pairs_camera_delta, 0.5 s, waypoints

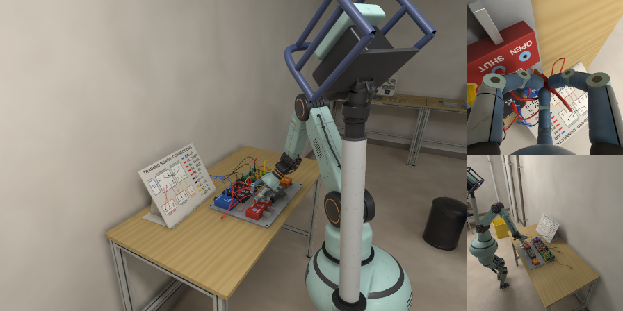R 100 206 1389, -65 74 15, -71 -53 -45, 9, tips 0 -11 132, 12 6 132, -11 5 132. Base. Camera 1661, 0 -92 -39

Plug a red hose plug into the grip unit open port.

position x=+2 y=+18 z=+8 rotation rx=-1.3 ry=-2.2 rz=+5.2 grip=-9 thumb thumb_x=+0 thumb_y=+5 thumb_z=-4 index index_x=-9 index_y=-4 index_z=-6 middle middle_x=+9 middle_y=-4 middle_z=-6 | base forward=+0 left=+0 turn_left=+0.0
